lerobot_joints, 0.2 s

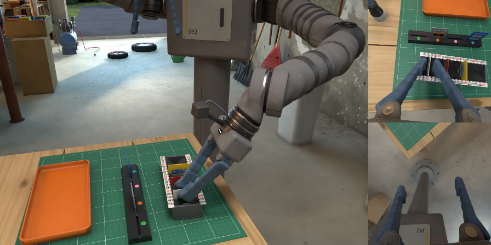R joints 110 34 -75 126 -105 125 -135, 327 -94 305, 0 0 -100, 14 -99 0, 124. L joints 78 34 -87 64 -90 61 -58, 724 142 54, 28 -54 -80, -89 -46 0, 16. Camera 1214 316 436, -86 -31 -41, -34 94 0
{"right_j1.pos": 109.5, "right_j2.pos": 33.8, "right_j3.pos": -74.9, "right_j4.pos": 126.0, "right_j5.pos": -104.9, "right_j6.pos": 125.0, "right_j7.pos": -134.6, "right_grip.pos": 100, "left_j1.pos": 78.2, "left_j2.pos": 33.6, "left_j3.pos": -86.9, "left_j4.pos": 64.1, "left_j5.pos": -90.0, "left_j6.pos": 61.4, "left_j7.pos": -57.9, "left_grip.pos": 13}

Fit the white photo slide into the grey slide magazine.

{"right_j1.pos": 109.5, "right_j2.pos": 33.8, "right_j3.pos": -74.9, "right_j4.pos": 126.0, "right_j5.pos": -104.9, "right_j6.pos": 125.0, "right_j7.pos": -134.6, "right_grip.pos": 100, "left_j1.pos": 79.0, "left_j2.pos": 33.9, "left_j3.pos": -86.9, "left_j4.pos": 64.7, "left_j5.pos": -90.2, "left_j6.pos": 62.0, "left_j7.pos": -57.4, "left_grip.pos": 13}
